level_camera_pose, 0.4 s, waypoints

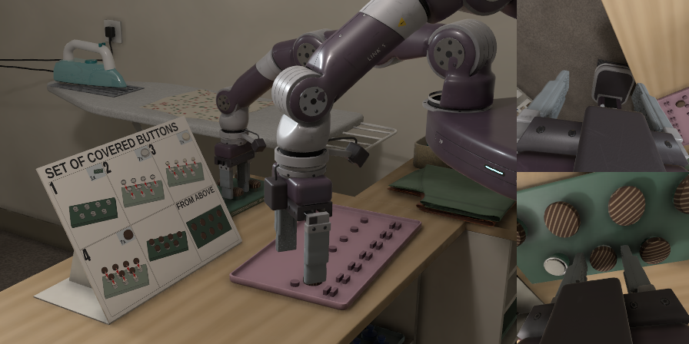R -55 682 1833, 2 100 -1, 60 0 80, 51. L 56 464 987, 0 100 0, -32 0 95, 94. Base. Camera 1503, 0 33 94, 100 0 0
R486671708502600499560500580051 L514616497500600500468500595094 B500500500

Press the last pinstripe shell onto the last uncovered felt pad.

R487666708502600499560500580051 L514616497500600500467500595094
